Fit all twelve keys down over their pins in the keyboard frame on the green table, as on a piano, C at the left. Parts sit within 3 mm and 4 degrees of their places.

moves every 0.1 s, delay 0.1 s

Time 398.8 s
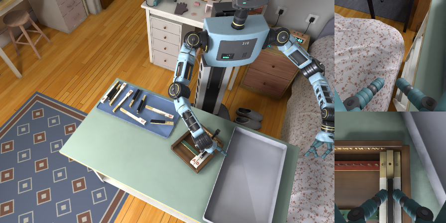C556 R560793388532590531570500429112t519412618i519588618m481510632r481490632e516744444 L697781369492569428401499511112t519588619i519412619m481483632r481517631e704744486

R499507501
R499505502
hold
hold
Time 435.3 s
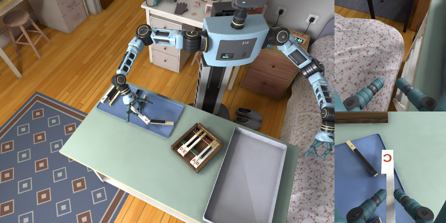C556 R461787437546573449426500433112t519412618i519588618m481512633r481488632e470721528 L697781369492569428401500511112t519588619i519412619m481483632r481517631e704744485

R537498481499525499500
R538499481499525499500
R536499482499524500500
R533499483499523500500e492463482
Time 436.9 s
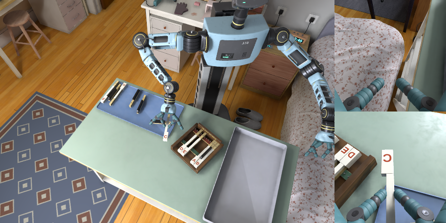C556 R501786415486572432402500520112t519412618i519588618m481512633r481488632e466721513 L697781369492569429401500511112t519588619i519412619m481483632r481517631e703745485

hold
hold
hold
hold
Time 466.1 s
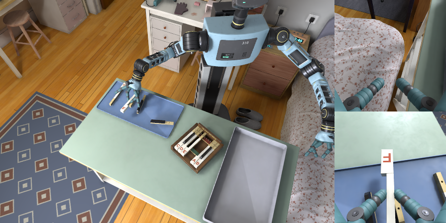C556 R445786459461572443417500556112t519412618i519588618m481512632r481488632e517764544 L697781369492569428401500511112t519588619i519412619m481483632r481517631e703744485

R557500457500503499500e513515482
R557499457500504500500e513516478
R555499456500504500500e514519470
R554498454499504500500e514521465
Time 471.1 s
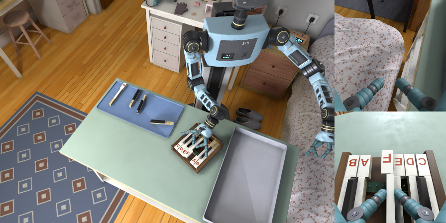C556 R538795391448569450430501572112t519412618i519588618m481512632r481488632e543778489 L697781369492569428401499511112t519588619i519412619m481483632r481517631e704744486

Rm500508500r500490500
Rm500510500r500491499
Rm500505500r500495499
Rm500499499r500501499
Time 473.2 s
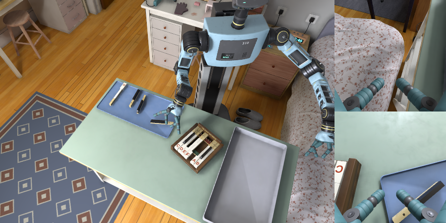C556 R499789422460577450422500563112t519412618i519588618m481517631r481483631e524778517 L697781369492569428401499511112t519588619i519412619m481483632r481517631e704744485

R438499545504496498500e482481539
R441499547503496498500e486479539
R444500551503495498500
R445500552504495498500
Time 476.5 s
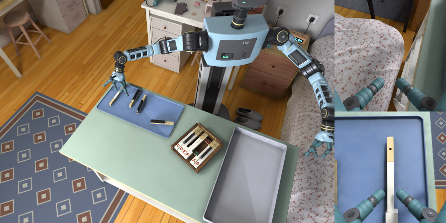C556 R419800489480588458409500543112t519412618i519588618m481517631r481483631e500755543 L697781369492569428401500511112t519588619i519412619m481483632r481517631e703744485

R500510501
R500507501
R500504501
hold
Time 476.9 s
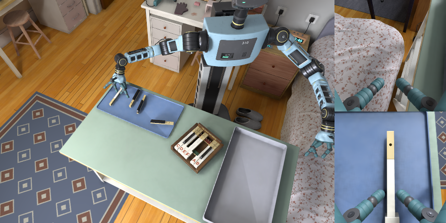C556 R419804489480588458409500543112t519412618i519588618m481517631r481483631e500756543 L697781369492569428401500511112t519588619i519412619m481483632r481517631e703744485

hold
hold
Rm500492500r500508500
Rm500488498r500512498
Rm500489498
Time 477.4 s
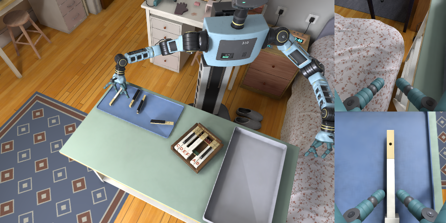C556 R419804489480588458409500542112t519412618i519588618m481516631r481485631e500756542 L697781369492569428401500511112t519588619i519412619m481483632r481517631e703744485

Rm500487496r500513495
Rm500485495r500515494
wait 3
Rm500486494
hold
hold
R500493501
R501485500
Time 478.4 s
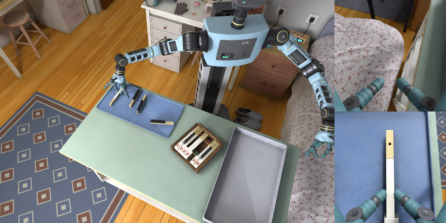C556 R419804489480588458409500543112t519412618i519588618m481512632r481488632e500756542 L697781369492569428401500511112t519588619i519412619m481483632r481517631e703744485

R505471497500499500500
R511461492500496500500
R524459480500490500500
R537465469500484500500
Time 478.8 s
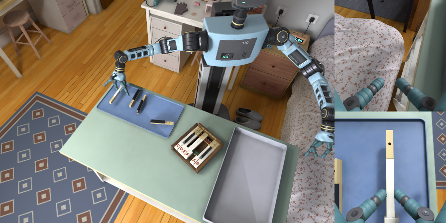C556 R421795487481589458409500541112t519412618i519588618m481512632r481488632e500755544 L697781369492569428401500511112t519588619i519412619m481483632r481517631e703744485

R548477459500479500500
R553487455500477500500
R556494453499476499500
R557497452499476499500e498502497
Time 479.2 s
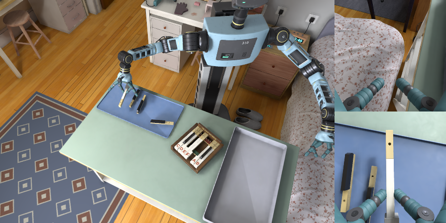C556 R436788474490589455402499520112t519412618i519588618m481512632r481488632e501754545 L697781369492569428401500511112t519588619i519412619m481483632r481517631e704744485

R557499452499475499500
R557500453500475499500
R558500453500475499500
R558500453499475499500
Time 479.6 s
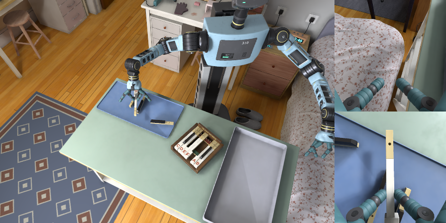C556 R455787459503589454400499493112t519412618i519588618m481512632r481488632e499755544 L697781369492569428401500511112t519588619i519412619m481483632r481517631e704744485

R558500453499475499500
R557500453499475499500
R557499453500475499500
R557499453500475499500
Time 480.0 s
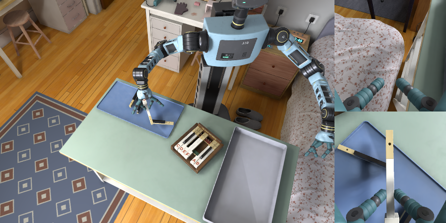C556 R474787443515589456406500466112t519412618i519588618m481512632r481488632e494756538 L697781369492569428401500511112t519588619i519412619m481483632r481517631e704744485

R558499453500475499500
R557499454499475499500
R555499456499474499500
R552499458499474499500
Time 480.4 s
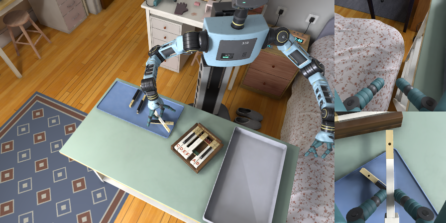C556 R493787428527589463419500442112t519412618i519588618m481512632r481488632e485756525 L697781369492569428401500511112t519588619i519412619m481483632r481517631e704744485

R548499461499474499500e476487445
R545499463499474500500e480485445
R541499467499474500500
R538499470499474500500
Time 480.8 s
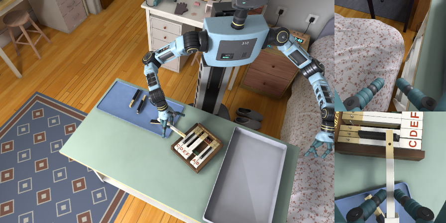C556 R509787416537589472439501421112t519412618i519588618m481512632r481488632e478752508 L697781369492569428401500511112t519588619i519412619m481483632r481517631e704744485

R534499473500474499500
R530499476500474499500
R527499478499474500500
R524499481499474500500
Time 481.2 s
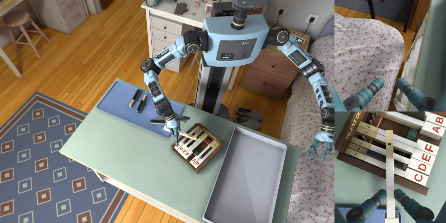C556 R520787407543589485465501406112t519412618i519588618m481512632r481488632e477749491 L697781369492569428401500511112t519588619i519412619m481483632r481517631e704744485

R523499483499474500500
R521499485499474499500
R520499486500474499500
R520499486500474500500
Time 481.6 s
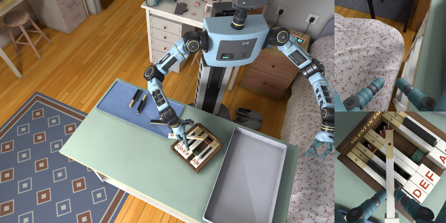C556 R528788402546589498493501400112t519412618i519588618m481512632r481488632e482751478 L697781369492569428401500511112t519588619i519412619m481483632r481517631e704744486

R519498486500475500500
R519499486499475500500
R519499486499475500500
R519499486499475500500
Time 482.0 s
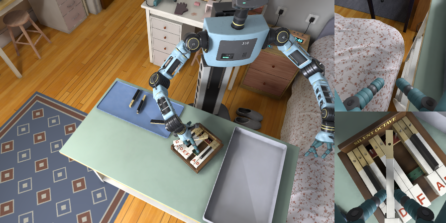C556 R534787397546588511522501403112t519412618i519588618m481512632r481488632e490751466 L697781369492569428401500511112t519588619i519412619m481483632r481517631e704744486

R519499486499474500500
R519499486500475500500
R518500487500476501500
R517501489499478501500
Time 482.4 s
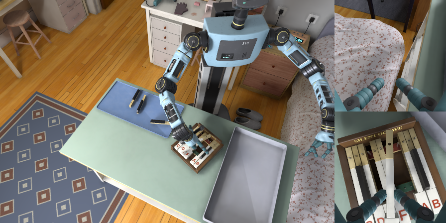C556 R540788392541588524549501413112t519412618i519588618m481512632r481488632e499748455 L697781369492569428401500511112t519588619i519412619m481483632r481517631e704744486

R515504491499481500500
R513506494499485500500
R509508498500489500500
R507508500
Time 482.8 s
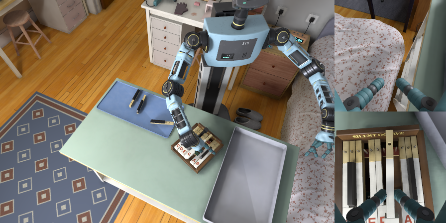C556 R545789389535588532567500425112t519412618i519588618m481512632r481488632e508744447 L697781369492569428401500511112t519588619i519412619m481483632r481517631e704744486

R504506502499497500500
hold
hold
R499500501
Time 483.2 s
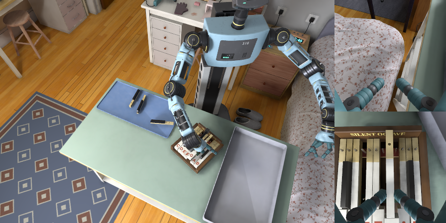C556 R547791389533589533570500428112t519412618i519588618m481512632r481488632e510744446 L697781369492569428401500511112t519588619i519412619m481483632r481517631e704744486

R499500501500500500500
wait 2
R500499502498500500500
R500500503497500500500
R500500504496500500500
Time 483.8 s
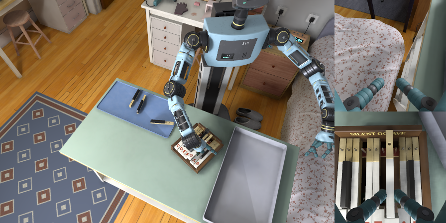C556 R547791389533589532570500428112t519412618i519588618m481512632r481488632e510744446 L697781369492569428401500511112t519588619i519412619m481483632r481517631e704744486

R500501503496500501500
R501502502497500502500
R500503501497500502500
R500505502
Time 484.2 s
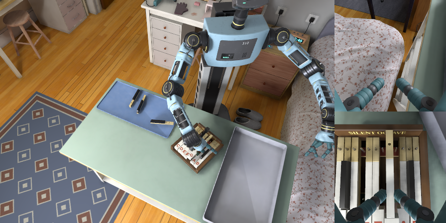C556 R547792390532590528570498428112t519412618i519588618m481512632r481488632e508746448 L697781369492569428401500511112t519588619i519412619m481483632r481517631e704744486

R500505502
R500506502500500500500
R499506501
R499506501502500499500
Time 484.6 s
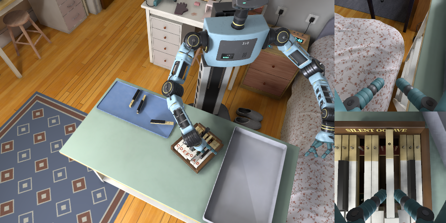C556 R547794390531591527570497428112t519412618i519588618m481512632r481488632e508747449 L697781369492569428401500511112t519588619i519412619m481483632r481517631e704744486

R499505500502500498500
R499504501
hold
hold
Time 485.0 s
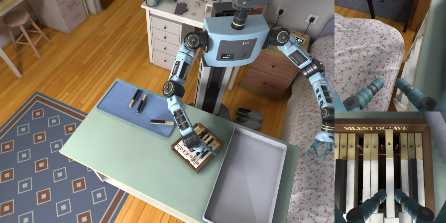C556 R547796390533590529570498428112t519412618i519588618m481512632r481488632e509747448 L697781369492569428401500511112t519588619i519412619m481483632r481517631e704744486

hold
R500499501
hold
Rm500508500r500492500
Rm500510500r500490500
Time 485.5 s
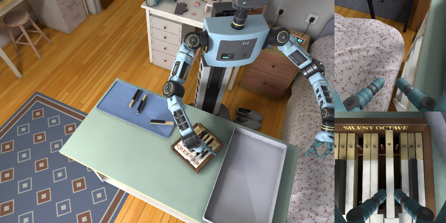C556 R547796390533590529570498428112t519412618i519588618m481512632r481488632e509747448 L697781369492569428401500511112t519588619i519412619m481483632r481517631e704744486

Rm500509499r500491499
Rm500504499r500496499
Rm500499500r500501500
Rm500497500r500503500
Rm500497500r500503500
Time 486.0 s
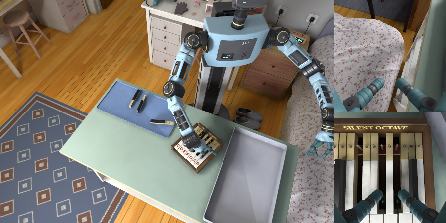C556 R547796390533590529570498428112t519412618i519588618m481519631r481480631e509747448 L697781369492569428401500511112t519588619i519412619m481483632r481517631e704744486

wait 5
R499499502
hold
hold
hold
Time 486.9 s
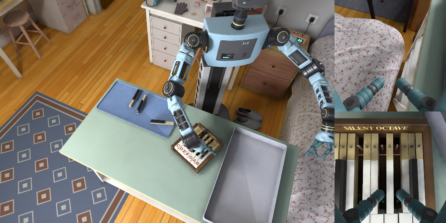C556 R547796390533590529570498428112t519412618i519588618m481517631r481483631e509747448 L697781369492569428401500511112t519588619i519412619m481483632r481517631e704744486

R499494502500501500500
R497488502500503499500
R495482505500508499500
R492481507500514499500
R489485510500519499500
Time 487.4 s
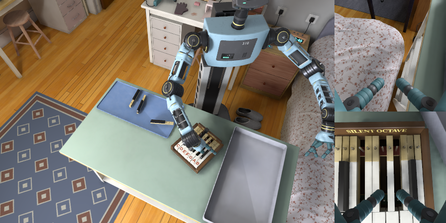C556 R546793390534590528568497426112t519412618i519588618m481517631r481483631e507747449 L697781369492569428401499511112t519588619i519412619m481483632r481517631e704744486

R487490512501523498500
R486495513501524498500
R486497513501525498500
R487499512500525498500
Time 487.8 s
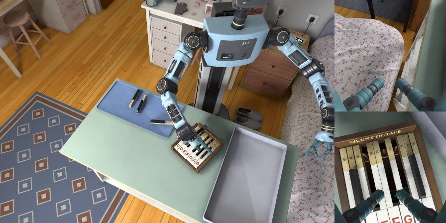C556 R543789393541589519548497413112t519412618i519588618m481517631r481483631e499750456 L697781369492569428401499511112t519588619i519412619m481483632r481517631e704744486

R487499512500525498500
R486499513500525498500
R486499513501525498500
R485500513501525498500
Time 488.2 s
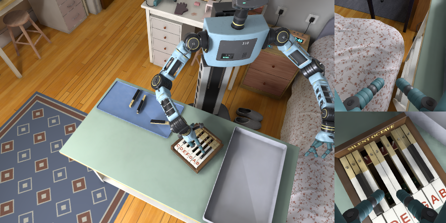C556 R539789397546588507522496402112t519412618i519588618m481517631r481483631e492753466 L697781369492569428401499511112t519588619i519412619m481483632r481517631e704744486

R485500512501524498500
R485500513500524498500
R485499513500524498500
R483499515500525498500
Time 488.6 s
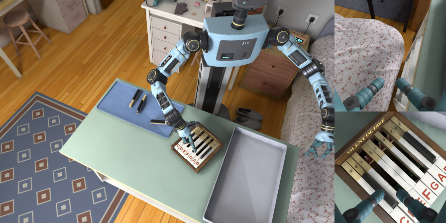C556 R534789400548587494494497400112t519412618i519588618m481517631r481483631e485753476 L697781369492569428401500511112t519588619i519412619m481483632r481517631e704744486

R481499517500525498500
R478500519499525498500
R476500521499525498500
R474500523499524498500
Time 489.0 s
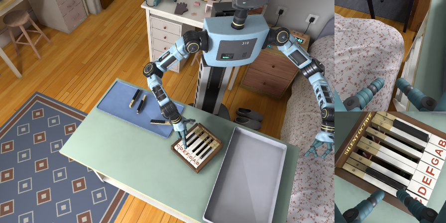C556 R528789405546586480466497406112t519412618i519588618m481517631r481483631e479752488 L697781369492569428401499511112t519588619i519412619m481483632r481517631e704744486

R472499525499524498500
R470499528498524498500
R468500530497525498500
R465500533497525498500
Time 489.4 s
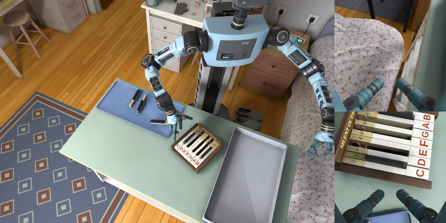C556 R519788412541585466441497419112t519412618i519588618m481517631r481483631e477751504 L697781369492569428401500511112t519588619i519412619m481483632r481517631e704744485

R462500535497525498500
R459500537497525499500
R458501539497525499500
R457501540497525499500
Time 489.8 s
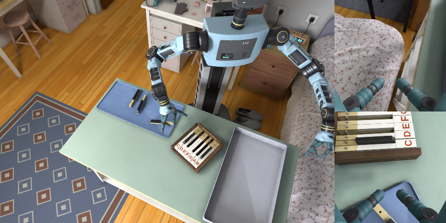C556 R507788422532582453421496439112t519412618i519588618m481517631r481483631e483754523 L697781369492569428401500511112t519588619i519412619m481483632r481517631e704744485

R457501541497525498500
R456500541496525498500e546504543
R456500541496525498500e551508535
R457501541496524499500e550507529
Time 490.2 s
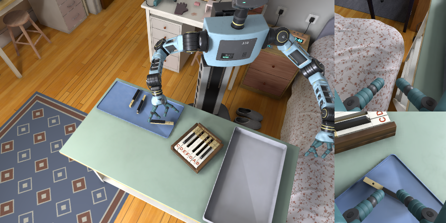C556 R492788434519579442407496464112t519412618i519588618m481517631r481483631e496755541 L697781369492569428401500511112t519588619i519412619m481483632r481517631e704744485

R457501541496525498500e551510520
R458502541496525498500e550511513
R458502541496525498500e545509509
R458504541496525498500
